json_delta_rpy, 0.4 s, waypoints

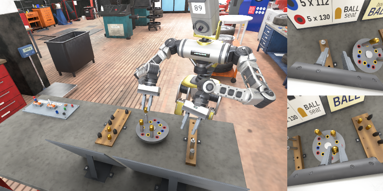R 566 -117 150, 56 11 -82, 20 -98 0, 21. L 579 118 132, 57 -9 -82, -15 -99 1, 42. Base. Camera 1109 260 680, -67 -48 -56, -55 83 -5

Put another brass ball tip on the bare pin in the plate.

{"right": {"position": {"x": 0.0, "y": 0.0, "z": -6.0}, "grip": 0.00}, "left": {"position": {"x": 0.2, "y": 28.8, "z": -24.0}, "rotation": {"roll": 0.2, "pitch": 0.0, "yaw": 0.1}}, "base": {"forward": -0.1, "left": 0.0, "turn_left": 0.0}}
